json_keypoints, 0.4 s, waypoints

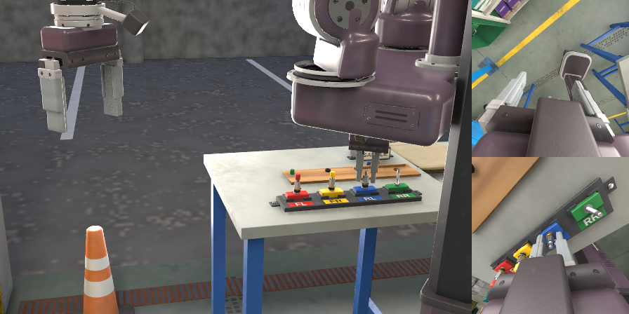R 158 -321 58, 0 -1 -100, -96 -28 0, 24. L 323 432 357, 0 0 -100, 0 -100 0, 94. Base. Camera -262 970 562, 50 -80 -33, -85 -53 1
{"right": {"points": [157.9, -320.0, 178.4, 179.3, -314.6, 58.4, 136.8, -327.0, 58.5]}, "left": {"points": [323.6, 432.2, 476.9, 323.4, 375.3, 356.9, 323.4, 489.3, 356.9]}, "base": [0.0, 0.0, 0.000]}

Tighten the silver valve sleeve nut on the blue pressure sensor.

{"right": {"points": [157.5, -318.9, 178.3, 164.7, -299.5, 58.0, 149.9, -341.2, 58.6]}, "left": {"points": [323.1, 431.9, 477.1, 323.1, 374.9, 357.1, 323.0, 488.9, 357.1]}, "base": [-0.1, 0.1, 0.000]}
